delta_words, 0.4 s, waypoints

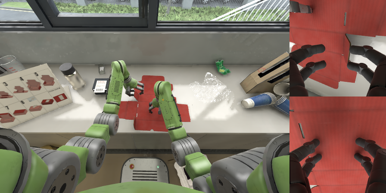R 95 722 369, 0 100 1, -100 0 6, 72, tips 18 -44 146, 18 44 146, -18 45 146, -18 -45 146. L -54 670 481, 36 93 -1, -93 36 5, 43, tips 18 28 129, 18 -31 131, -18 -31 131, -18 27 128. Base. Head 1 56. Camera 739, 0 83 56, 100 0 0

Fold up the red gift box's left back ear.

R right 1 down 12 near 2 tipnear 1 open 4t500499500i500503501m500500500r500509500 L right 59 down 13 near 3 tipleft 2 open 1t500500502i500500500m500500500r500504503 B500500500
